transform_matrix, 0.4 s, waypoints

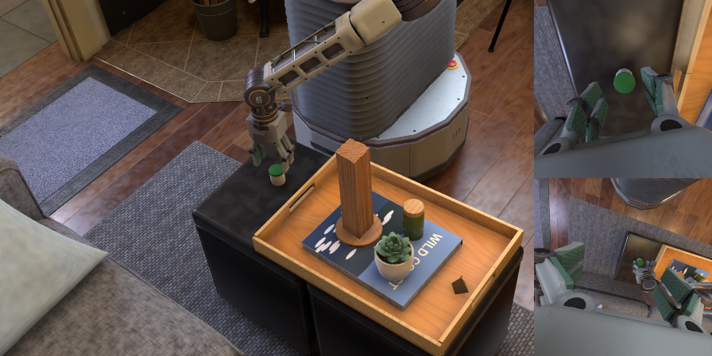R 506 -37 854, 0 0 -100, 0 100 0, 112. L 630 112 479, 0 0 -100, -25 97 0, 66. Camera 1507 1053 1704, -47 -53 -71, -64 76 -14
right matrix: -1.000 0.000 -0.001 0.506 0.000 1.000 -0.004 -0.037 0.001 -0.004 -1.000 0.854; gripper: 0.112
left matrix: -0.968 -0.252 -0.005 0.630 -0.252 0.968 0.000 0.112 0.005 0.001 -1.000 0.479; gripper: 0.066

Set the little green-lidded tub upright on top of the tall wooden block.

right matrix: -1.000 0.000 0.000 0.506 0.000 1.000 -0.003 -0.037 0.000 -0.003 -1.000 0.854
left matrix: -0.966 -0.260 -0.005 0.630 -0.260 0.966 -0.002 0.114 0.006 -0.001 -1.000 0.432
